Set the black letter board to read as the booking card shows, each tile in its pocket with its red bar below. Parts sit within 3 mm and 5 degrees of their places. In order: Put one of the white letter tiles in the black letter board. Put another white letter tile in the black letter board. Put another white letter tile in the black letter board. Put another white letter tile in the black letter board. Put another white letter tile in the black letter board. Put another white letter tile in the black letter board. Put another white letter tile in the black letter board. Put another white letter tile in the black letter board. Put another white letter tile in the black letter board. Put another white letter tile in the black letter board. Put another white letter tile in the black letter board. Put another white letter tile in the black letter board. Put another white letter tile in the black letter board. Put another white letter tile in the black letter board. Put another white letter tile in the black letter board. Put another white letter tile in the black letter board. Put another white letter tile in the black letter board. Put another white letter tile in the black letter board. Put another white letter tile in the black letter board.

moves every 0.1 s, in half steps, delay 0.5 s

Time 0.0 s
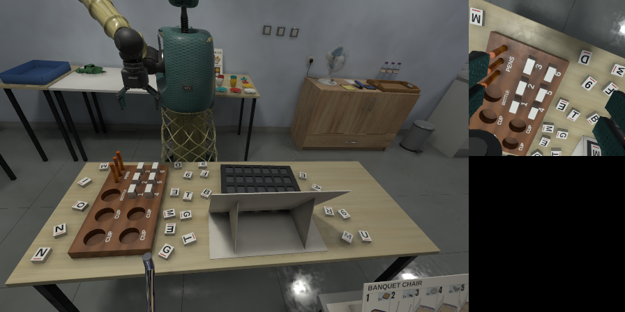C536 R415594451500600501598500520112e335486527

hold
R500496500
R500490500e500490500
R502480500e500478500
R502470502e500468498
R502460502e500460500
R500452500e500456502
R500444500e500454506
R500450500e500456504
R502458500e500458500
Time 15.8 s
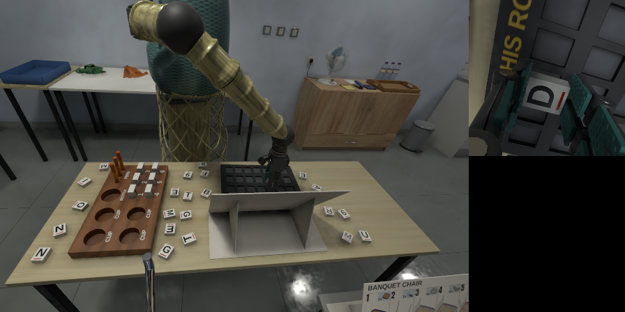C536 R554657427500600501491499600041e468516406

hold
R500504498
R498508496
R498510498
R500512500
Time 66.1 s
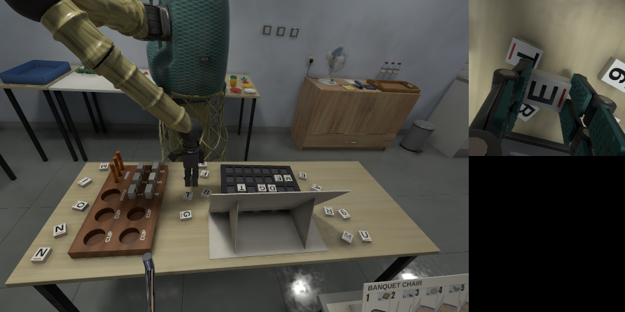C536 R475653420499600500491500600041e402503393

R624500535e602520519
R624500535e600524523
R622500535e598528527
R618504533e592530529
R608506529e580528529
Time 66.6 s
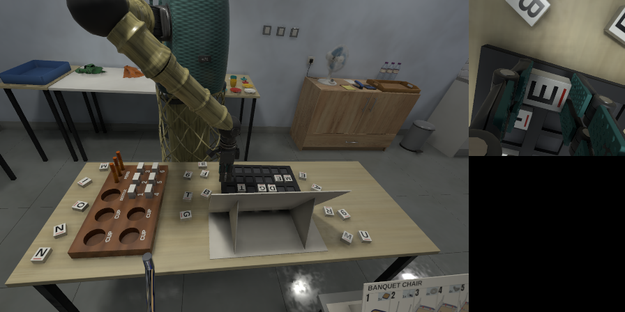C536 R506652429499600500491499600041e427507394

R594510527e572532529
R576514521e558532525
R558520515e544528520
R534526508e530528514
R514528504
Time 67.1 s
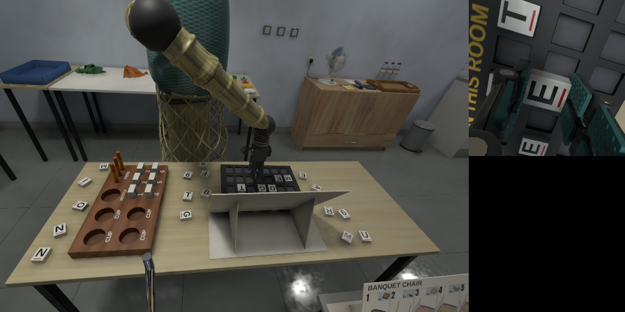C536 R541653439499600501492499600041e459516402

R502516500
R498506498
hold
hold
hold
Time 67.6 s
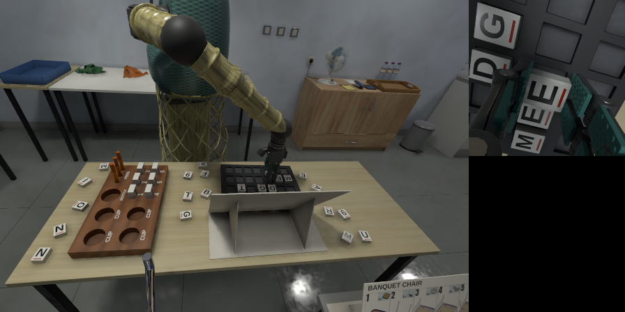C536 R555659442499600501492499600041e470524407

hold
R498500500
hold
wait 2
R498504502
R498508502
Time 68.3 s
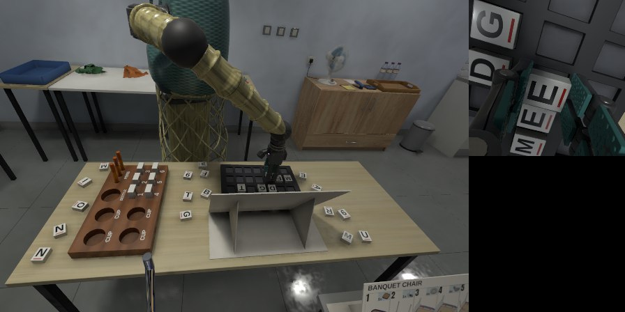C536 R555660442499600500492500600041e470524407

R500510500
R500512500
R500514502
R500512502
R500508500
R500502500
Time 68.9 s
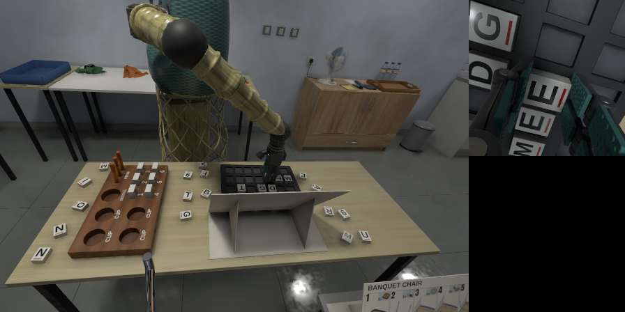C536 R554661442499600500492500600041e470525407

hold
hold
R500500500500502500511
hold
R500500500500500500500
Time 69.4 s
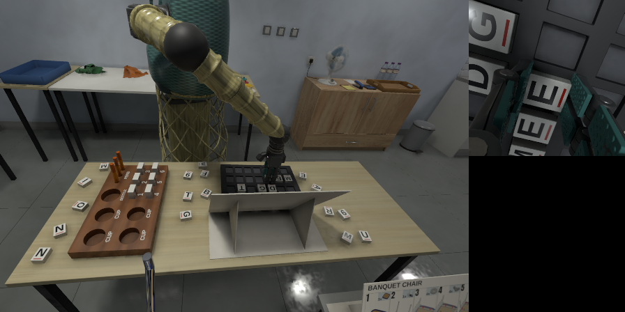C536 R554664442500600500492500600041e471526407

hold
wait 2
R496482500e488488494
R486464496e480472490
R460458486500502500500e462460482
R432464475500504500506e438458471
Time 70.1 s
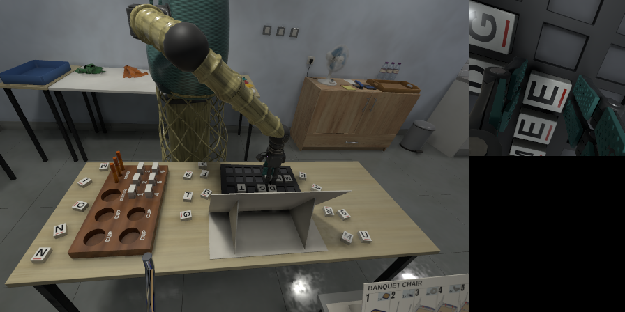C536 R554664442500600500492500600052e471526407

R408476465e420466465
R392484457500504500500e410464465
R384492457e404470467
R382496457500504502500e402472471
R382498455502506502500e400476475
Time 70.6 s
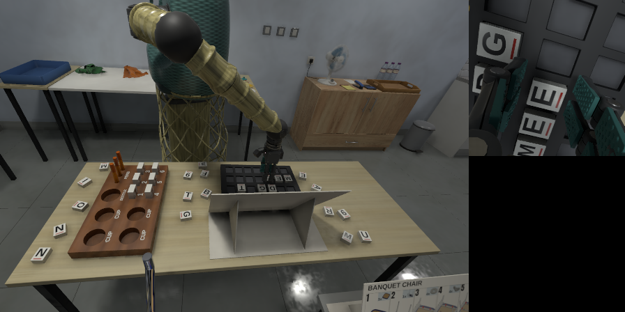C536 R548657440500600500494500600053e466521405

R382500455502506502500e398480479
R382500455500504502500e396482483
R382502457500504502500e392484487
R384502457500504502500e396486493
R390506459500504500500e398488497
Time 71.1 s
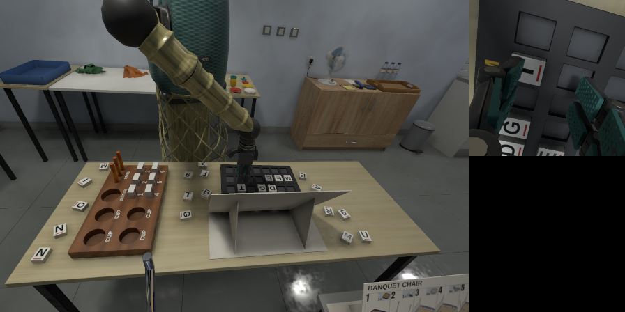C536 R519654429500600500497500600058e442512396

R402510463500504500500e414494501
R414512467500504502500e428498503
R432516475500504502500e446506503
R446520479e456506502
R464524486e476514500
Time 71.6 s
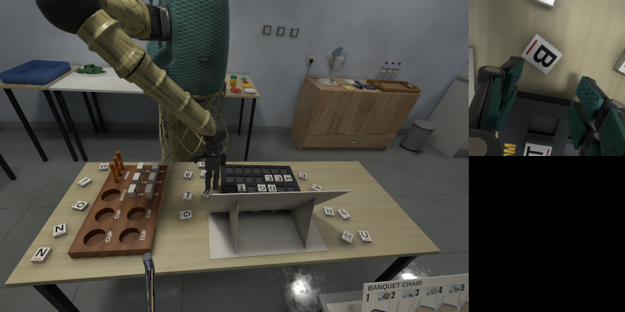C536 R487654417500600500501500600058e413507392

R480524492
R492516498
hold
hold
hold
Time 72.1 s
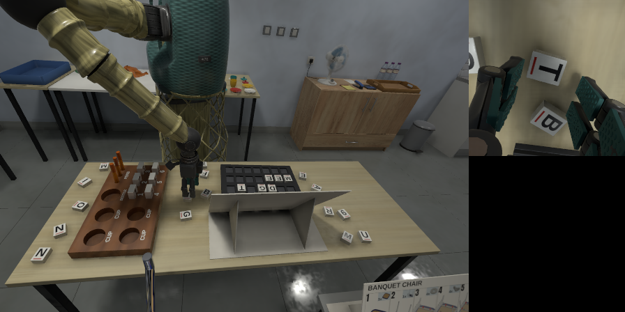C536 R467659410500600501504499600058e394507393

hold
R502500500
R504498500
hold
hold
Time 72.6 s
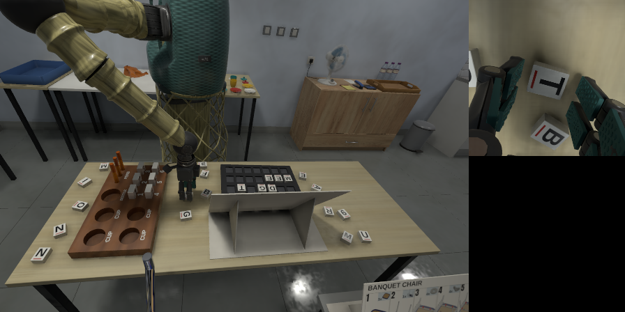C536 R465662409499600500504500600058e392509393

hold
R500514502
R500526502
R500526502
R500520500
R500512500
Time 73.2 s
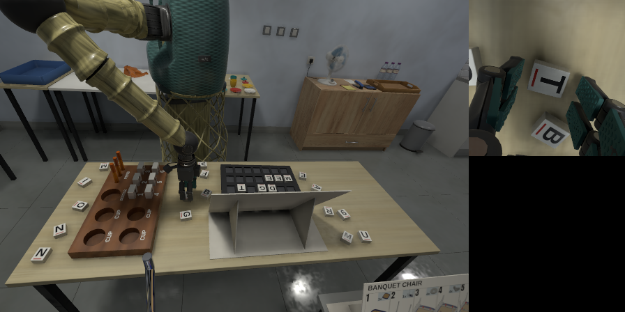C536 R466661409499600500504500600058e393509393

R500504502500502500500
hold
R500498500500500500476
hold
hold
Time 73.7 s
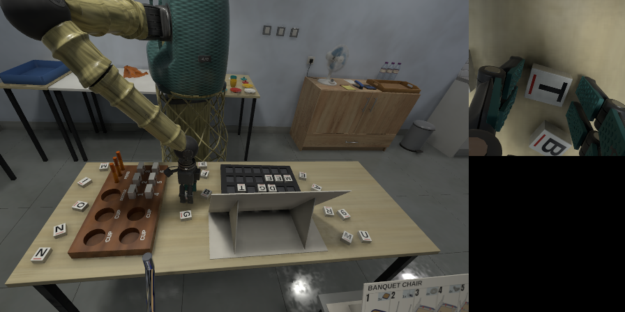C536 R466667409499600501504500600058e395513392

hold
hold
hold
R502480502500500500490e490486502
R504460502500496500500e486470504
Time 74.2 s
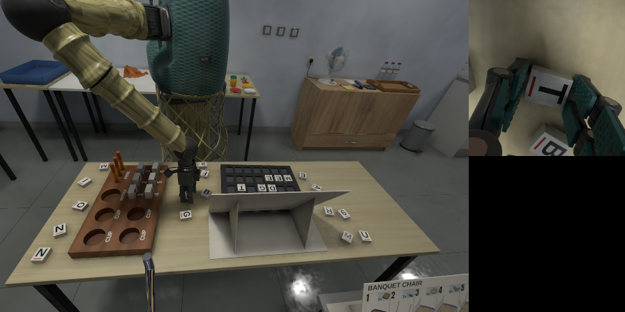C536 R465667409499600501505499600041e395513392

R512454506500486500500e502466506
R522460510500474502500e520466504
R534468514500462502500
R544474518500450500500
R552482523500436500500
R558484525500428500500e576478505
